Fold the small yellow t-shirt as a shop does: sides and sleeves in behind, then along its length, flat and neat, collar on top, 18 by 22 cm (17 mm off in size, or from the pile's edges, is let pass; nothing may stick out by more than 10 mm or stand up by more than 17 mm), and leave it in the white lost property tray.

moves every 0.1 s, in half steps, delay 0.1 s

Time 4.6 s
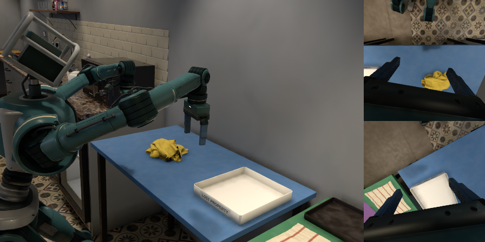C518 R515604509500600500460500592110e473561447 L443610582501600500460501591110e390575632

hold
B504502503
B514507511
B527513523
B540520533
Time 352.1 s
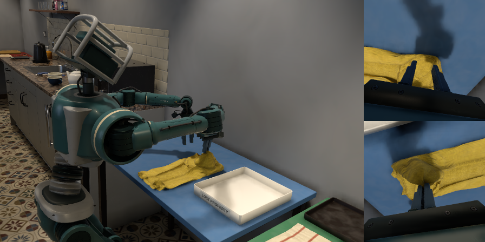C518 R535654595488598515421500438003e528589514 L516657630510599493579497561036e434602637

R529488466510500507500e516500454 L534516464504500504500
R532490464510500507500 L537518461506500506500
R532492464510500507500 L536518459506500506500
R530496465507500507500 L533516462504500504500
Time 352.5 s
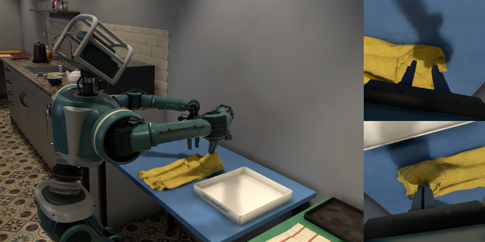C518 R541651588483596522421500439003e531589505 L523660622506600496579498561036e443603629

R526500469506500506500 L529516466504500504500
R523504472506500503500 L527516471
R520508472506500503500 L526516472503500503500
R519510473504500504500 L523514475503500503500
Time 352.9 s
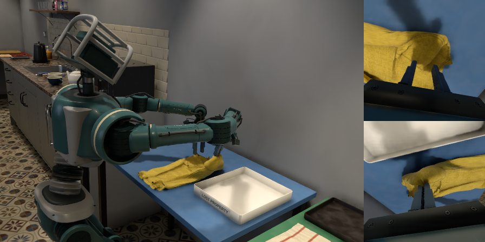C518 R546651581480594527421500438003e533591497 L529664615503600498579499561036e451604619

R516510479504500504500 L520512478503500503500
R514508483 L516510485503500503500
R510506487 L511506489
R506504492501500501500e500498492 L506504492
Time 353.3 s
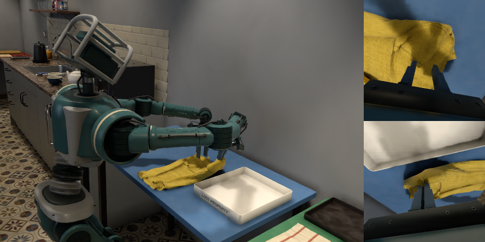C518 R549653577477593529421500438003e534594492 L533666611500600500579500561036e457605609

R503502497e500496497
L501502499
hold
hold
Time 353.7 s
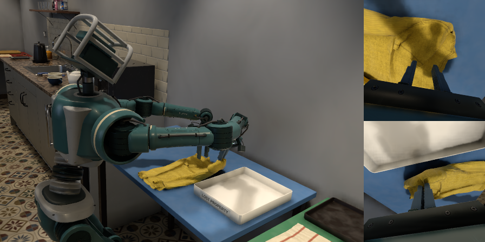C518 R550654576477593529421500438003e534593491 L533667610501600500579500561036e458605606

hold
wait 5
L501502501
L503506500
L504512499
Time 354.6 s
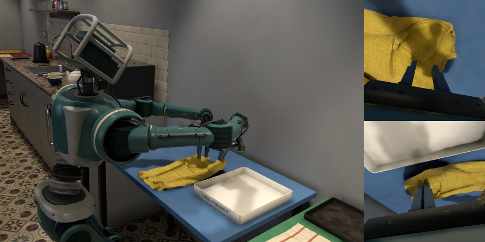C518 R550654576477593529421500438003e534593491 L533667611501600500579500561036e458605606

L504512499
L503508497
Le503510492
hold
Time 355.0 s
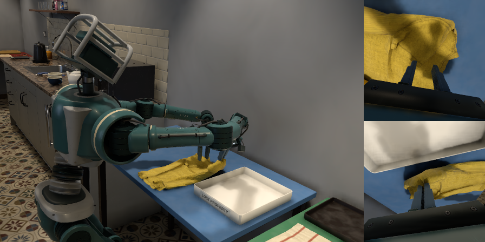C518 R550654576477593529421500438003e534593491 L534669610500600500579500561036e459606603

Le502518493
hold
L500502500e503516494
Le503512494
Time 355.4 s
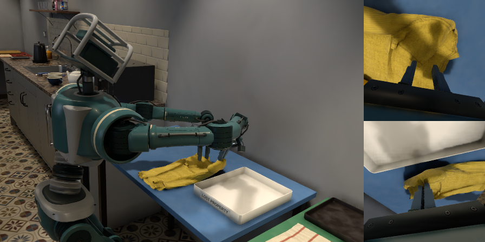C518 R550654576477593529421500438003e534593491 L534669610500600500579500561036e459609602

hold
Le503512492
hold
L501506499
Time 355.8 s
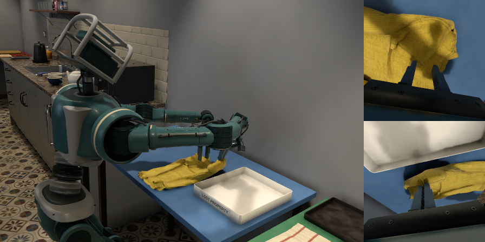C518 R550654576477593529421500438003e534593491 L534669610501600500579500561036e459611600

L503514500
L503522500
L503526500e519476454
L500524500e516480459
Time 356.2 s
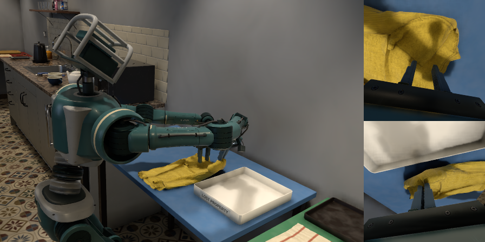C518 R550654576477593529421500438003e534593491 L535673610501600500579500561036e460611598

L496520496501500501500e503506492
L500510506e494510508
L499510504e500500497
L500506500e504490490
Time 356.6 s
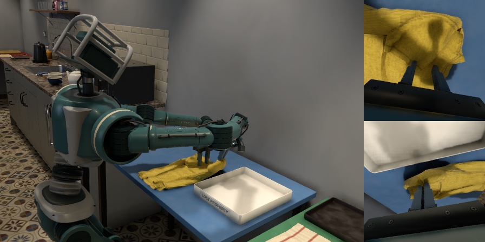C518 R550654577477593529421500438003e534593491 L534676611500600501579499561036e462610594

L499506493e504494493
Le500496500
hold
hold
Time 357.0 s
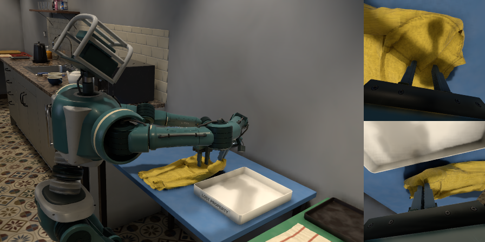C518 R550654576477593529421500438003e534593491 L534677610500600500579500561036e462609592

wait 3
L500500500500500500494e493518515
L499500499500500500490e488528525
L496502496500500500490
L494502494500500500490
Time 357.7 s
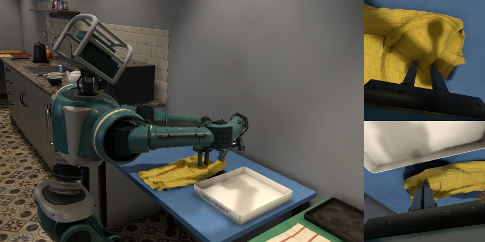C518 R550654576477593529421500438003e534593491 L534677610500600500579500561026e461612595

L493502493
L494500494500500500492
L493502496
L493502496500500500495
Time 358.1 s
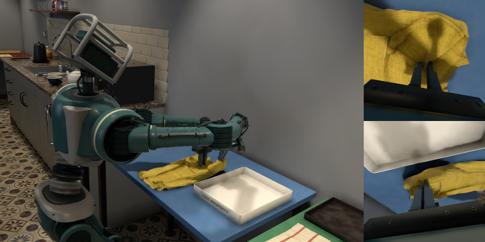C518 R550654576477593529421500438003e534593491 L533677609500600501579500561008e458618599

L492502494
L493500496
hold
L499502499
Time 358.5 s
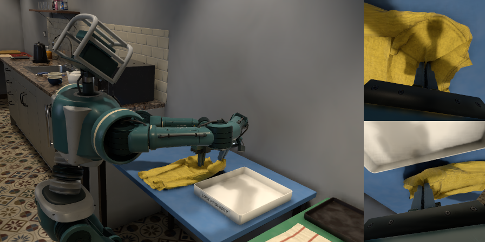C518 R550654576477593529421500438003e534593491 L531677608500600501579499561003e456621602

hold
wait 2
L500496500
L501492499
L504488499
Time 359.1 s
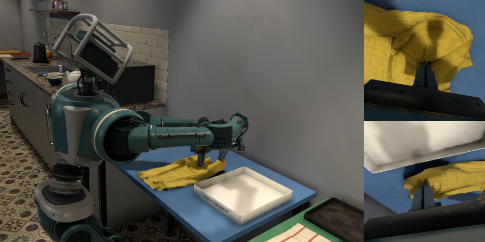C518 R550654576477593529421500438003e534593491 L531677608500600501579500561003e456621602

L507486499
L510482496496500499500
L511480494494500497500
L510484496496500496500
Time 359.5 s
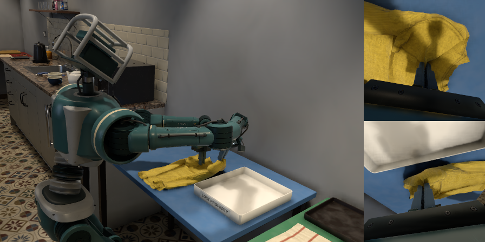C518 R550654576477593529421500438003e534593491 L533674607500600500579500561003e457619601

L507490499
L503496500499500499500
hold
hold
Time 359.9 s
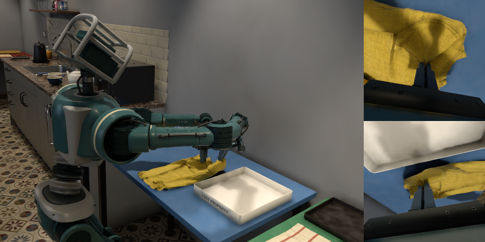C518 R550654576477593529421500438003e534593491 L534671606502600497579500561003e458617601

L500500500
L501500499499500499500
L504500496499500496500
L507500496497500494500
L509502492497500491500
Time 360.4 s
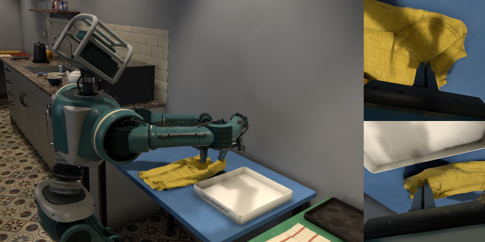C518 R550654576477593529421500438003e534593491 L534671606504600497579499561003e457618602

L510502490497500491500
L511502489496500490500
L513500490496500490500
L511504489496500490500
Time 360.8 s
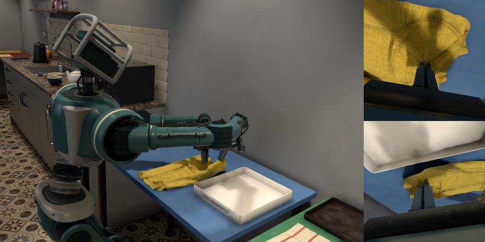C518 R550654576477593529421500438003e534593491 L537672604510599494579496561003e456620603

L513506487496502490500
L511508489494502491500
L511508489496500493500
L506506492
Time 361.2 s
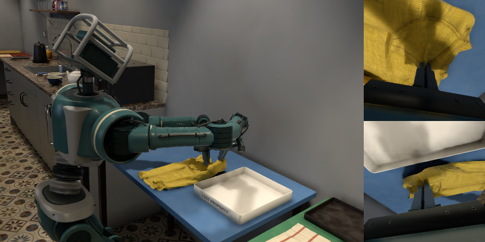C518 R550654576477593529421500438003e534593491 L539673602516598491579492561003e455623603

L503504494500500497500
L501502499
hold
hold
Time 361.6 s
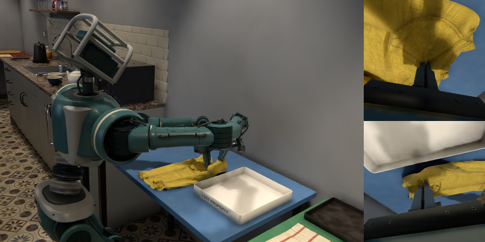C518 R550654576477593529421500438003e534593491 L540674601519598490579491561003e454624603

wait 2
L500496500
L500492500
L499484504499500499500
L497476506
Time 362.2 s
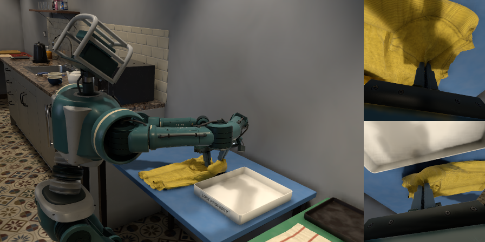C518 R550654576477593529421500438003e534593491 L540673601519598491579491561003e454624603

R501500499 L497472506499500499500
L497470503
R503500497503500500500 L497472503499500499500
R503500497 L499472501
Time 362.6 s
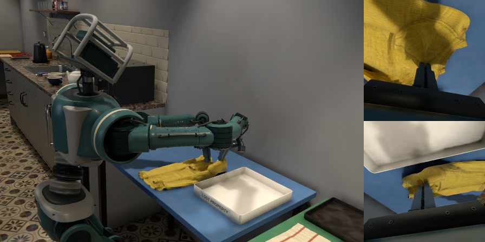C518 R550654576477593529421500438003e534593491 L539667602520598490579491561003e454623606

R501500496 L500474503500500497500
R501500496501500501500 L503476500499500496500
R506500494 L506484494497500494500
R507500493501500501500 L513488485497502494500
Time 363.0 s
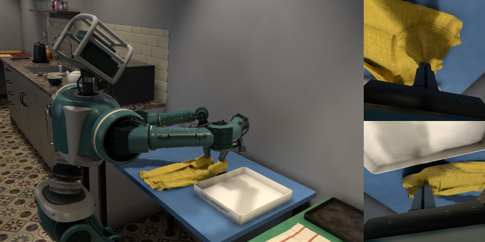C518 R551654575476592531421500438003e534594490 L539662602522597489578490561003e453622608

R506500492501500501500 L517496480497502494500
R506500492 L519504479
R506500494501500501500 L514520483497500497500
R504500496 L510530487497500497500
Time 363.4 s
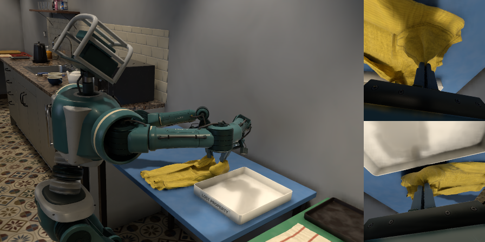C518 R552654574475592532421500438003e534594489 L542661599525596487579488561003e454621606

L506536492
R500500497 L504532493
R501500499 L503528494
L501524496
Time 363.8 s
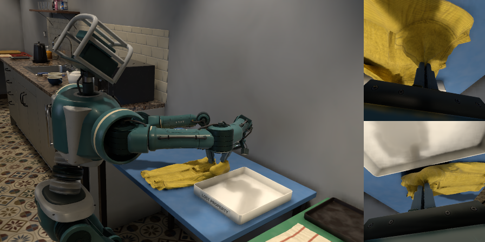C518 R552654573475591532421500438003e534594488 L544667597526596486578488561003e455623603

R501500499 L500522497
L501520499
L500514500
L500508500
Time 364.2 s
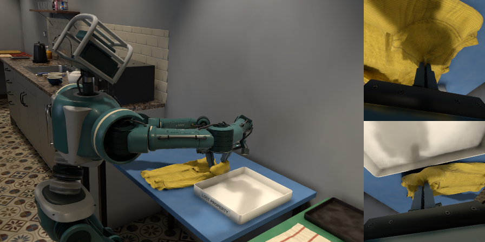C518 R553654573475591532421500438003e534594488 L544672596526595486578488561003e455624602

hold
hold
hold
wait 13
L503504500500500500510
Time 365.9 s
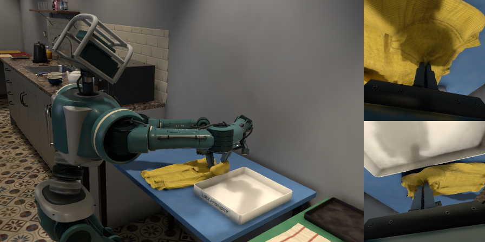C518 R553654573475591532421500438003e534594488 L544673596526595486578488561003e455625602

L504508501500500500522
L508504503
L508494506500500500510
L506476506
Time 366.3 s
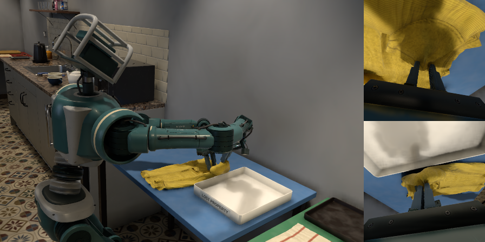C518 R553654573475591532421500438003e534594488 L545674596526596486578488561025e455624601

L497464506501500501500
L490456510503500503500
L484454513503500506500
L481460515503500506500
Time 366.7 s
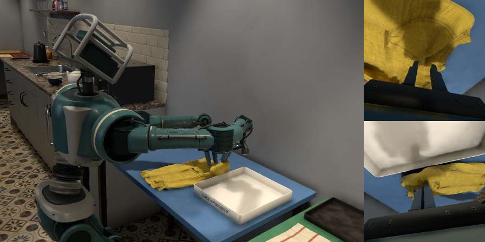C518 R553654573475591532421500438003e534594488 L545667598525596486579488561028e456621602

L477468517503500506500
R499498501499500499500 L471472519503500506500e487508521
R499498504 L464472521503502506500
R497498506499500499500 L460474519503502506500
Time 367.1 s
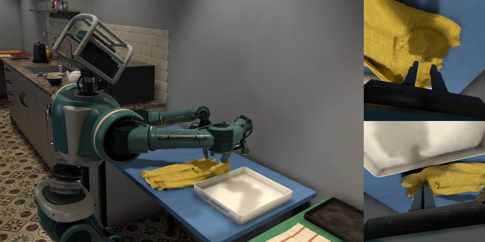C518 R553654573475591532421500439003e534594488 L540660601521597488579490560028e454620607

R497498506499500499500 L459478521503502506500
R496496507499500499500 L456482521503502506500
R496494507499500499500 L453484521503500506500
R496494507 L452490519501500507500
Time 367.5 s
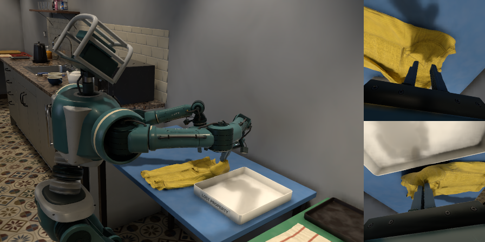C518 R552653574476592531421500438003e534594489 L531655606518598490580491559028e449623613

R496496507499500499500 L454492519501502507500
R496498507 L460494516e474502534
R496498507 L469498514e477500531
L477500511501500501500e483498522
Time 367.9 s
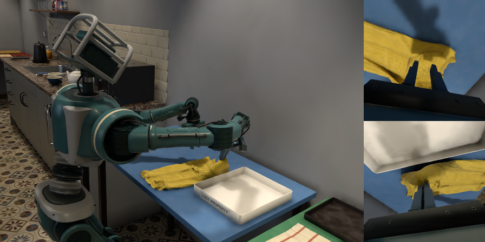C518 R551652576477593530421500438003e534593491 L522653609514599492581494559028e444626619

R500498503 L484500507e491498514
R500498503499502499500 L489500503500500503500e493498510
R497496506 L489500503500502503503
R494496508499500499500 L483498503
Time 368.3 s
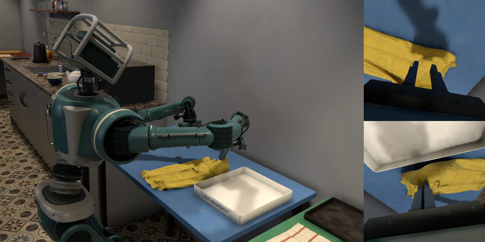C518 R551652576477593530421500439003e534593491 L518653611513599492581494559028e441626623

R493494510497498497500 L473496504501504501500e483498520
R490492515496500496500 L462498507501504504500e473494529
R486492520496500496500 L453496506503504506500e468488536
R484494524494500497500 L446496505503506506500e464490538
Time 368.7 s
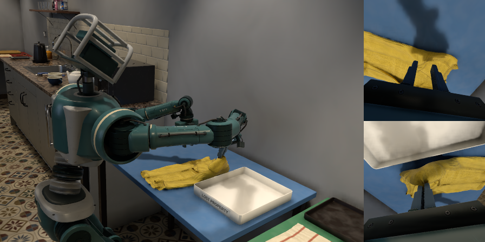C518 R549651579479594528421500439003e534591494 L513652612511599493582495556031e437625627

R481494527494500497500 L443496502501506507503e460486539
R478496529493500496500 L439498501501506507500e458480540
R476500532493500493500 L438498499501506507505e456474540
R475502535493500493500 L435498493500508506500e453470540
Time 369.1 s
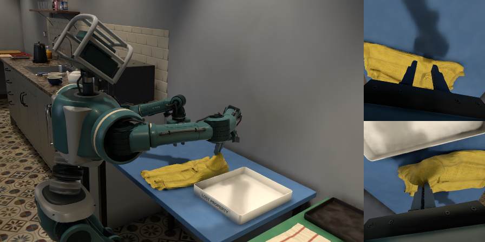C518 R545649584481595524421500439003e532590500 L501652612507600494585497553034e429622635

R474506539492500491500 L429498488500510506500e451466539
R471512542490500490500 L427500485500510506500e451462536
R468518545490500490500 L427500482500508506504e453474529
R470522543492500491500 L432500479500508506500e463484519
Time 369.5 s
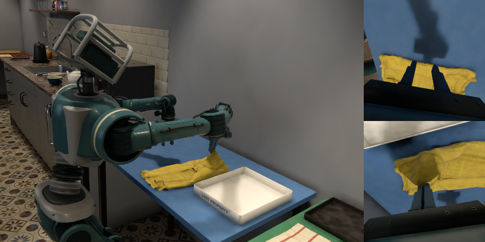C518 R540651592487598518421501439003e529588510 L487652610503600495588500547036e419616643

R467528543492500491500 L437500478500508506500e464482518
R470534541493502490500 L445502478500508506500e472482514
R473540538493500490500 L449506480501506504500
R475542535494500491500 L461506483501504504500
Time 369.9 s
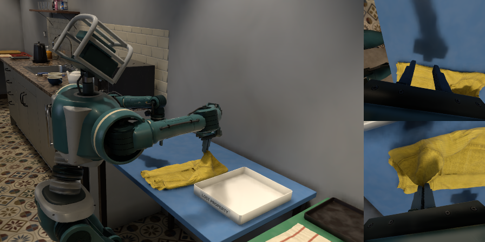C518 R533656601494599512421502439003e524590521 L474652606499600496590503542040e411612647

R480544531493500493500 L473504487501504504500
R484542527497500494500 L485502490501504504500
R486540522499500496500 L492500494
R488534517 L496500496500502500500
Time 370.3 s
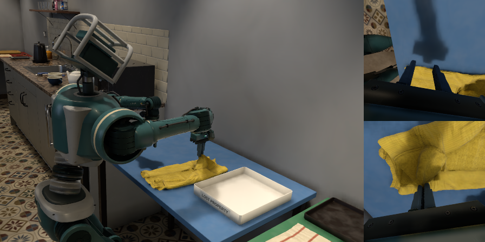C518 R529665607499600507421503438003e519595531 L467653603496600497592505540040e409612648

R491530511500500497500e488510517
R496520507
R499512504
hold
